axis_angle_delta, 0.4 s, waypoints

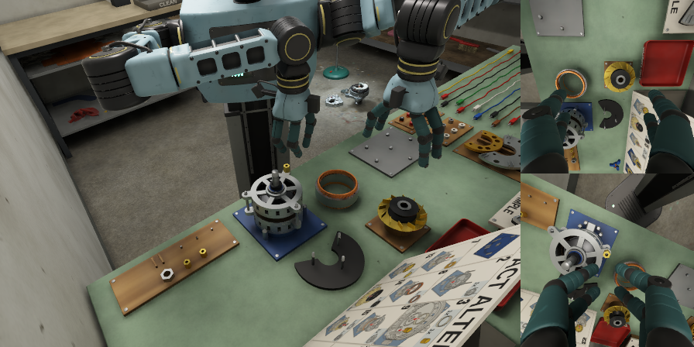R 339 53 184, 0 0 -100, -80 61 0, 21, tips 18 -19 131, 19 18 131, -19 18 131, -19 -18 131. L 423 241 220, 0 0 -100, 87 49 0, 110, tips 19 63 131, 19 -63 131, -19 -63 131, -19 63 132. Base. Camera 917 -51 611, -76 3 -65, 11 99 -9

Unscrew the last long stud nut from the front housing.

right position: -1.0 0.2 -5.1; rotation: 0.00 0.00 1.00 31.7; thumb: 0.0 0.0 0.0; index: 0.0 0.0 0.0; middle: 0.0 0.0 0.0; ring: 0.0 0.0 0.0
left position: 0.0 0.0 0.0; gripper: 11.0; thumb: 0.0 0.1 0.0; index: 0.0 -0.1 0.0; middle: 0.0 -0.1 0.0; ring: 0.0 0.1 0.0
base: 0.0 0.0 0.0
